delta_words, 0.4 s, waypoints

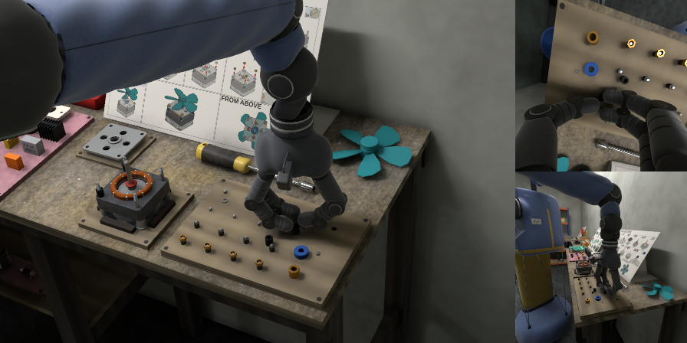R 4 753 828, 0 100 -1, -97 0 26, 1, tips 0 -14 159, 15 12 161, -15 8 159. Camera 766, -5 62 79, 100 7 0

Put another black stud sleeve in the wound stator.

R left 13 up 27 away 7 cw 3 close 1t500503499i500496499m500500500
